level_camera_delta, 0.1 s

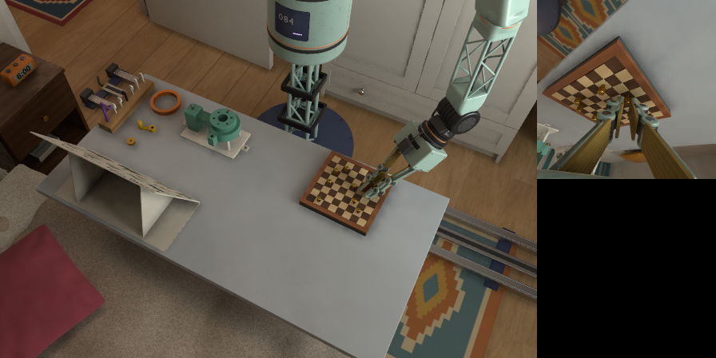R 288 1297 846, -59 78 -20, 32 0 -95, 12. Camera 1350, -1 83 56, 100 1 0

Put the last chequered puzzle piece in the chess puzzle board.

R500500500500500500513
